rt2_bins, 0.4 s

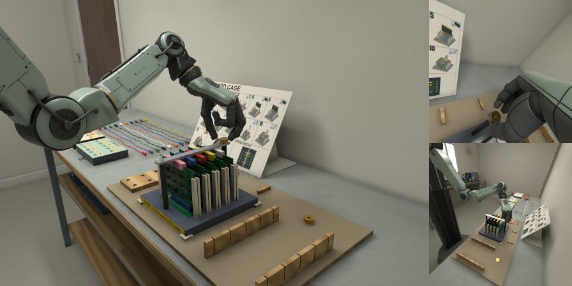R 681 129 194, 5 0 -100, 72 -69 4, 30, tips 18 31 149, 31 80 150, 8 80 150, -13 49 80. Base. Camera 236 -585 447, 48 82 -32, 86 -51 -4

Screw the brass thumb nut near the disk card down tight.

0 128 128 121 128 128 122 193 128 128 128 128 128 128 128 128 128 128 128 128 128 128 128
